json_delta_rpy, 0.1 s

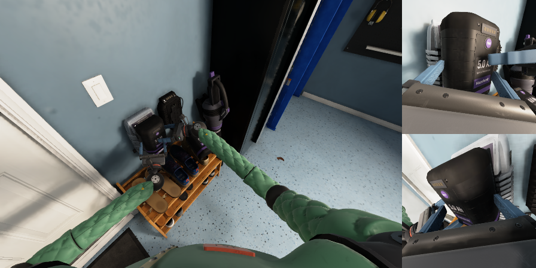R 743 161 411, 10 98 -18, 98 -13 -16, 110. L 689 216 388, 97 12 19, 15 -98 -16, 110. Camera 140 -5 1086, 65 -6 -76, -8 -100 0

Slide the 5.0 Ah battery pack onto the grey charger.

{"right": {"position": {"x": 0.0, "y": -0.2, "z": -7.6}}, "left": {"position": {"x": -0.1, "y": -0.1, "z": -7.6}}}
